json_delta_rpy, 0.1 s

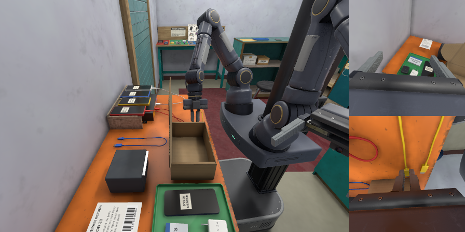R 367 20 28, 5 45 -89, -99 11 0, 11. L 303 474 277, 91 25 -33, 25 -97 -5, 110. Base. Camera 549 621 487, -11 -83 -55, -99 14 -1

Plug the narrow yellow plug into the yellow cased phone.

{"right": {"position": {"x": 1.1, "y": -1.5, "z": 20.2}, "rotation": {"roll": 0.0, "pitch": 0.0, "yaw": -4.3}, "grip": 0.00}}
